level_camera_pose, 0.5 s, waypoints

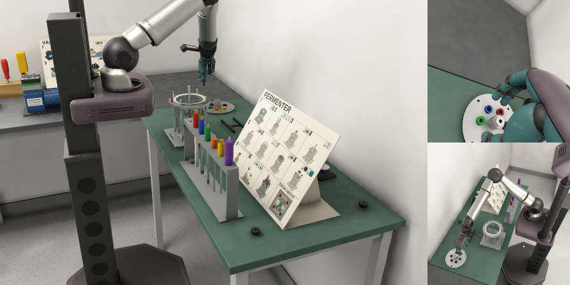R -49 553 1808, -1 100 0, -7 0 100, 47, tips 15 16 124, 24 78 126, 6 78 126, -10 40 66, -21 39 59. Base. Camera 711, 0 43 90, 100 0 0
R488638702499600500493500600047t500500500i500500500m500500500r500500500l500500500 B500500500

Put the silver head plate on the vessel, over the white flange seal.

R505659715500600500506500600047
